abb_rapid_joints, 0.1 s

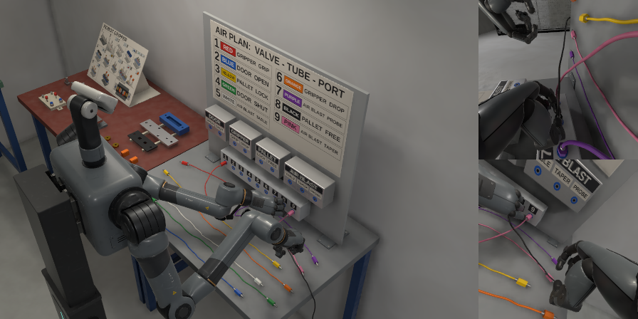R joints -3 20 1 119 15 -79 13, 514 -330 116, 0 2 -100, 100 -7 0, 9, tips 17 29 108, 26 64 109, 6 44 75, -13 40 67. L joints 31 5 -53 65 -35 -18 8, 654 -130 86, 85 5 -53, -17 97 -19, 0, tips 17 -35 108, 25 -56 107, 6 -44 70, -13 -40 62. Torso joints 762. Base. Camera -333 -1165 1485, 47 61 -63, 79 -61 0
T_ROB_R: MoveAbsJ [-2.7,19.6,0.6,119.3,14.6,-78.7,12.6], vmax, fine, tool0;
T_ROB_R: g_MoveTo 8.9;
T_ROB_R: Set_thumb [17.1,28.6,107.6];
T_ROB_R: Set_index [25.5,64.3,109.0];
T_ROB_R: Set_middle [5.6,43.7,75.0];
T_ROB_R: Set_ring [-13.1,40.1,66.7];
T_ROB_L: MoveAbsJ [31.3,5.1,-52.8,64.7,-35.0,-18.2,7.6], vmax, fine, tool0;
T_ROB_L: g_MoveTo 0.0;
T_ROB_L: Set_thumb [17.0,-34.9,107.8];
T_ROB_L: Set_index [24.8,-56.0,106.7];
T_ROB_L: Set_middle [5.6,-43.5,70.2];
T_ROB_L: Set_ring [-13.2,-40.1,62.0];
Set_torso [762.4];
Set_base [0.0,0.0,0.0];

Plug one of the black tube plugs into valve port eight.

T_ROB_R: MoveAbsJ [-2.5,19.6,0.5,119.1,14.4,-78.7,12.6], vmax, fine, tool0;
T_ROB_R: g_MoveTo 8.8;
T_ROB_R: Set_thumb [17.3,28.8,107.5];
T_ROB_R: Set_index [25.7,64.7,109.1];
T_ROB_R: Set_middle [5.6,43.9,74.7];
T_ROB_R: Set_ring [-13.3,40.1,66.5];
T_ROB_L: MoveAbsJ [30.9,5.4,-52.8,65.3,-35.0,-18.7,7.5], vmax, fine, tool0;
T_ROB_L: g_MoveTo 0.4;
T_ROB_L: Set_thumb [19.0,-46.1,102.3];
T_ROB_L: Set_index [23.8,-48.4,104.1];
T_ROB_L: Set_middle [5.6,-43.5,67.2];
T_ROB_L: Set_ring [-13.2,-40.1,59.1];
Set_base [0.1,0.0,0.0];
